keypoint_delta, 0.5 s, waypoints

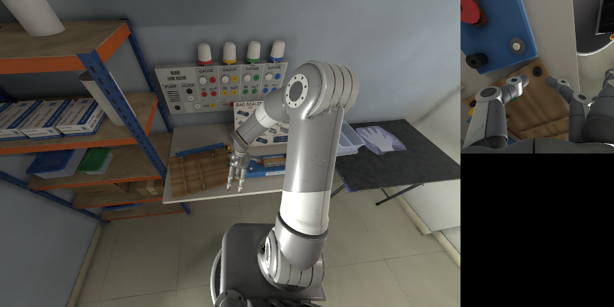R 52 770 473, 0 100 0, -25 0 -97, 33, tips 0 -29 176, 30 125 157, 0 27 178, -30 125 157. Base. Camera 1683, 0 79 61, 100 0 0

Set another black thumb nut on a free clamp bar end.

R499540499500500504498500495t500500500i500501500m500500500r500500500
